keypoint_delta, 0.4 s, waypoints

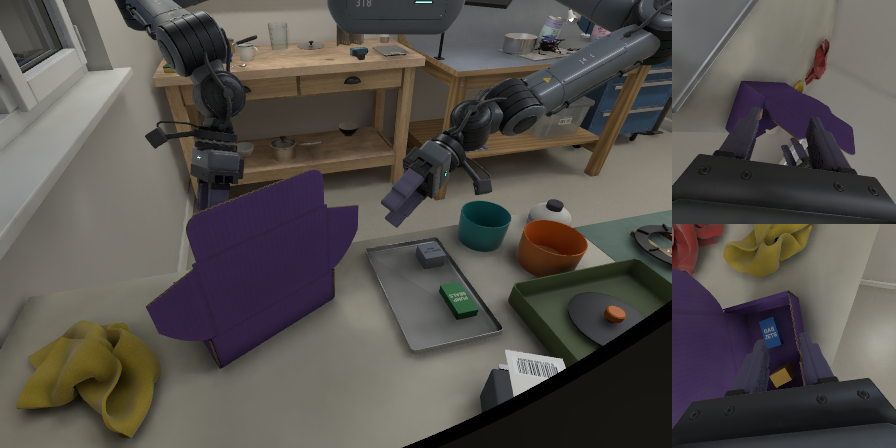R -218 372 497, -14 89 -43, -60 27 75, 40. L 95 359 509, -68 50 -54, -21 -84 -51, 59. Camera 533, -1 60 80, 100 1 0

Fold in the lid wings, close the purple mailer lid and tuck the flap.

R500533468476519530473497533 L500506486505495494475484516
